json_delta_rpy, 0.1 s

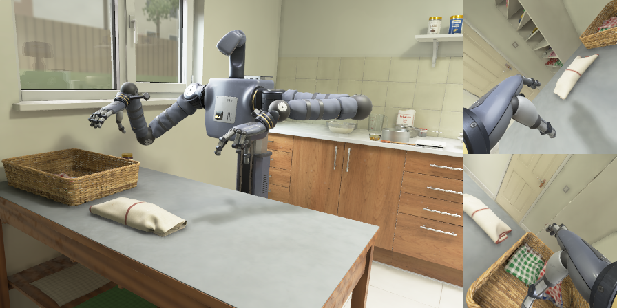R 532 -242 241, 23 9 -97, 90 35 25, 96, tips 15 -36 106, 21 130 107, 4 130 108, -13 130 105, -31 124 84. L 433 309 222, 32 -12 -94, -88 33 -34, 96, tips 15 12 123, 24 -104 125, 6 -106 125, -10 -40 66, -22 -39 60. Base. Camera 1299 1011 463, -76 -62 -21, -64 77 4

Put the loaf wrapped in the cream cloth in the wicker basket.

{"right": {"position": {"x": 4.8, "y": 15.3, "z": -1.9}, "rotation": {"roll": 0.1, "pitch": 0.3, "yaw": -0.7}, "little": {"little_x": 0.0, "little_y": 0.4, "little_z": 1.1}}}
